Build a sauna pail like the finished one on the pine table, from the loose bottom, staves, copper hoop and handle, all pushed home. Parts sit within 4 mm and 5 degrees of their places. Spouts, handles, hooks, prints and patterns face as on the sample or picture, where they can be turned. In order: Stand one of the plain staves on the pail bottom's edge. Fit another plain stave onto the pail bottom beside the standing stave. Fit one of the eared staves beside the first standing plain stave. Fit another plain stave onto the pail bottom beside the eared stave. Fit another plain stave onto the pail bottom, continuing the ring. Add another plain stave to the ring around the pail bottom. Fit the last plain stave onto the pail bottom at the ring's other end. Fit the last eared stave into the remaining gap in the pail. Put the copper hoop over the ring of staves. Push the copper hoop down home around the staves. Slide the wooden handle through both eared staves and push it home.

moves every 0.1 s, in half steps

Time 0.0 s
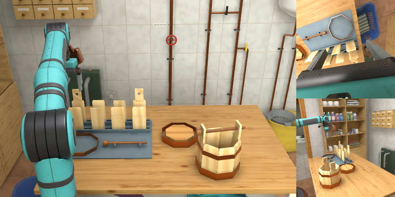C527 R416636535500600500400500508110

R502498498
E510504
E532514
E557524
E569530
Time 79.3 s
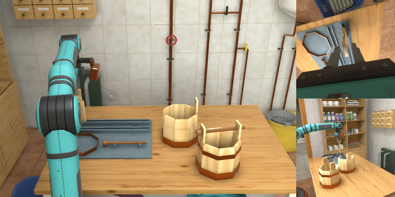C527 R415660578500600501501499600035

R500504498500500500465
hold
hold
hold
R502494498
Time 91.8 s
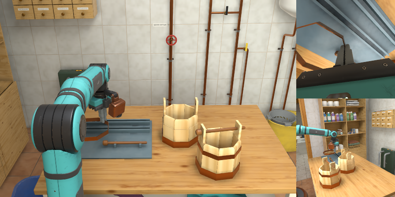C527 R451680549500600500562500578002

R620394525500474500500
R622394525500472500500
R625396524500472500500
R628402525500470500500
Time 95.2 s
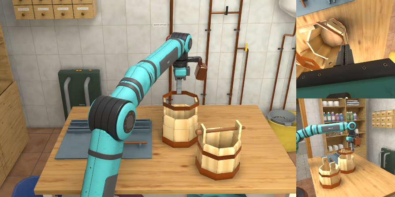C527 R534658567500600498500502600002

R498568498
R498554498
R498538498
R498520498
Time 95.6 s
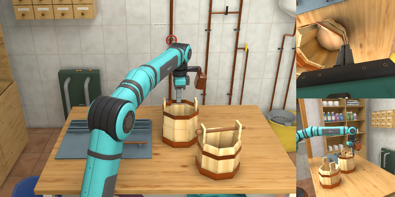C527 R534669567500600498500502600002

hold
R498500498
hold
hold
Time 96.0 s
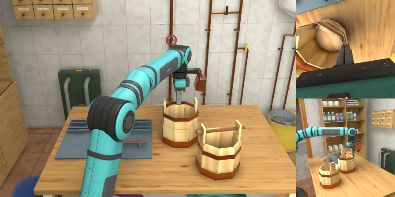C527 R534670567500600498500502600002

R498496498500500500513
hold
hold
hold
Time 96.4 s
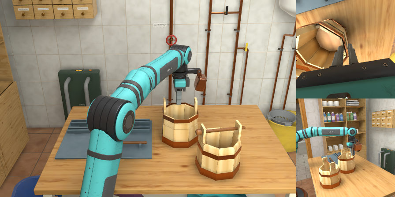C527 R534670567500600498500502600015

R498492496
R498484492
R498476488502500498500
R498476482
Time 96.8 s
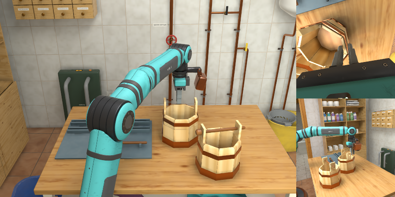C527 R534669566500600498500502600015

R498480482504500498500
R498488486502500500500
hold
R498498498
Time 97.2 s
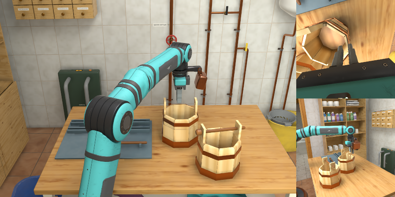C527 R534666564500600500500500600015

hold
hold
R500508498
R500520500
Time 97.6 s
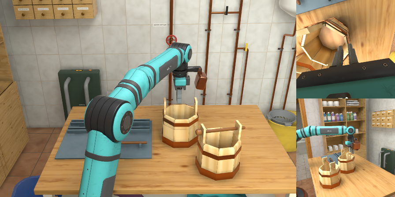C527 R534667564500600500500500600015

R500532502
R500538502
R500538500
R500540498
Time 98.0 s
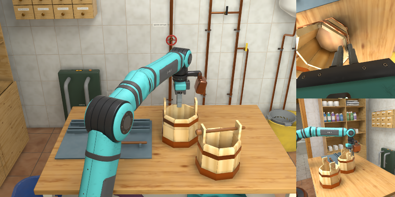C527 R535673564500600500500500600015

R498544500
R500540500
R498528498
R500516498
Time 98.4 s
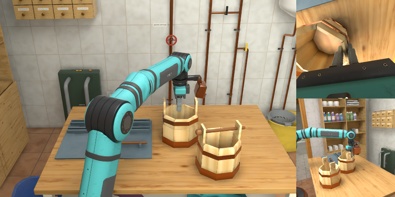C527 R535677565500600501500499600015

R500500498
R500484498
R500458500
R498434500
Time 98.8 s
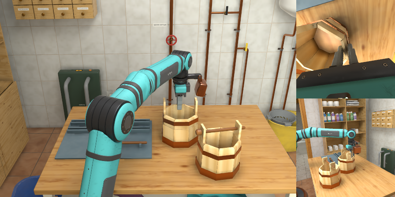C527 R535674565500600500500500600015

R496434500
R496450498
R498472484
R498486464
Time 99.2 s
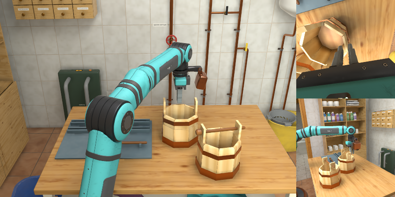C527 R535667565500600500500500600015

R498490426
R498492392
R498490372
R496492370
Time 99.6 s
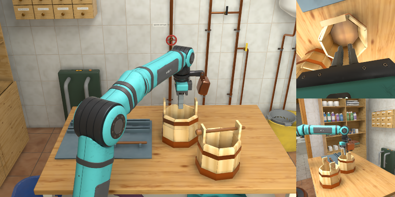C527 R535665546500600500500500600015

R496496392
R496502418
R498512452
R500524474
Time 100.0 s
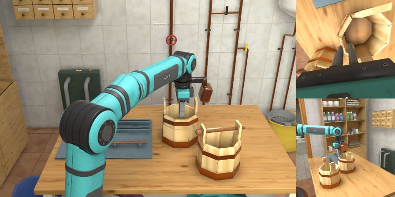C527 R535666533500600500500500600015

R498532488
R498536492
R498534494
R498528494500500500495
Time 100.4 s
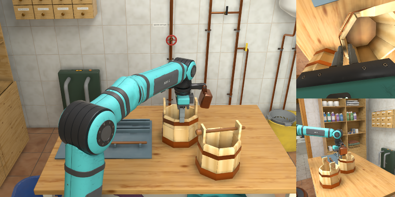C527 R535673532500600500500500600015

R498520494
R498518492
hold
R498510496
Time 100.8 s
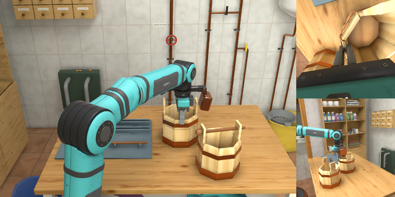C527 R535675531500600500500500600009

R498514498
R498522498
R498528498
R500528500
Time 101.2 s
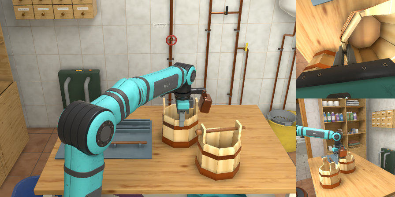C527 R535677530500600499500501600009

hold
R498512500502500500506
R498506500
R498500500
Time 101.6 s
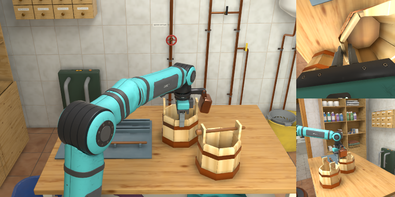C527 R535677531500600500500500600015

R498496498
R498490498
R498480498
R498470500
R498456500
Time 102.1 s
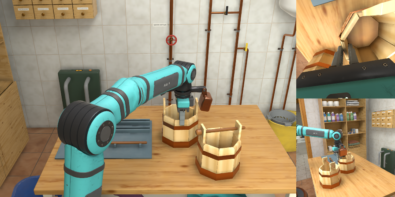C527 R535675531500600500500500600015

R498448500
R498452500
R498464500
R498480500
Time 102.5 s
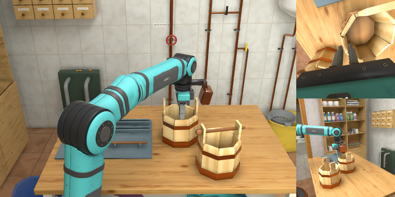C527 R535667531500600500500500600015

R498490498
hold
hold
R498496512
R498494528
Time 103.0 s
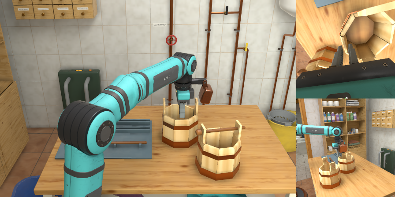C527 R535667532500600500500500600015

R498494562
R498492588
R498492612
R498492620
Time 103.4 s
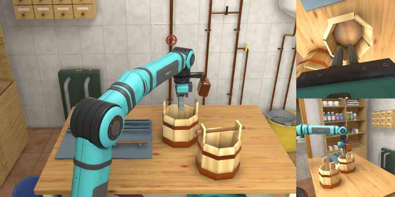C527 R535666545500600500500500600015

R496492608
R498494586
R498502558
R498512536
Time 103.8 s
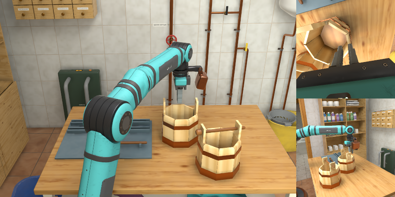C527 R535666563500600500500500600015

R498524516
R498530504
R498534498
R498534498500500500500
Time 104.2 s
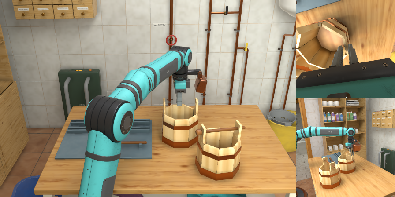C527 R535671564500600500500500600015

R498536498
R498534500
R498530500
R498524498
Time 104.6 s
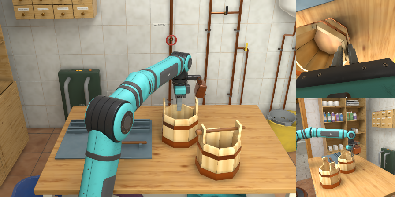C527 R535677565500600500500500600016

R498514498
R498512498
R498500498
R498484498
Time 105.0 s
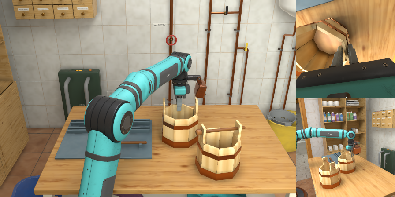C527 R535677565500600501500499600015

R498460500
R498434500
R498434500
R498448500
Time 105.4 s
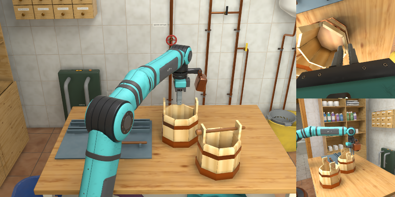C527 R535668565500600500500500600015

R498460500500498500500
R498460498500496500513
R500450498500484500500
R504444496500468500500
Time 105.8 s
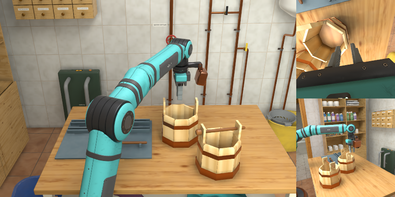C527 R535661565500600500495500600028

R508454494500446500500
R511470493500432500500
R512484492500424500500
R512492493500420500500
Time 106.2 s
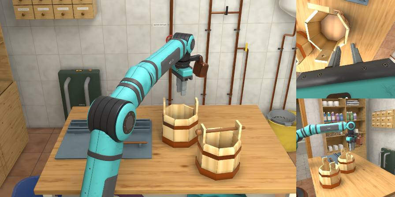C527 R537656564500600500456500590028

R512496492500420500500
R514498492500420500500
R513498492500420500500
R513496493500420500500
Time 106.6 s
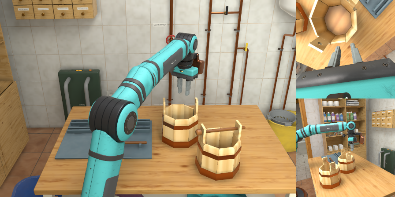C527 R540656563500600500419500559028

R512496493500420500500
R512496492500420500500
R512498492500420500500
R512498492500418500500
